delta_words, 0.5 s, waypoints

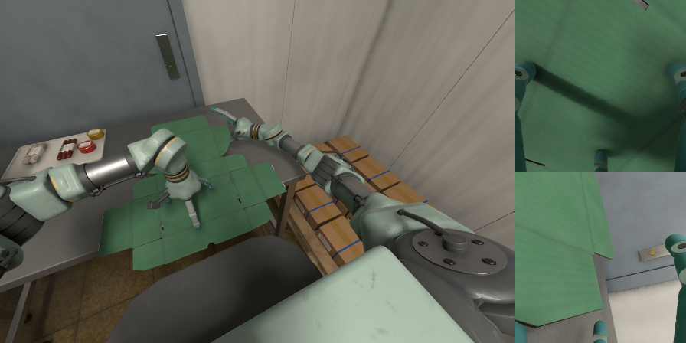R -156 455 666, -92 9 38, 23 -65 73, 142, tips 0 -82 147, 71 41 147, -71 41 147. L -206 513 319, -1 100 3, -99 -1 12, 142, tips 0 83 146, 71 -40 146, -71 -40 147. Base. Camera 528, 0 75 67, 100 0 0

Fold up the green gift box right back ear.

R right 7 up 106 near 27 ccw 11 tipleft 2t500500500m500500500 L left 1 down 12 tipnear 2 cw 1t500499500i497502502m501499500 B500500500
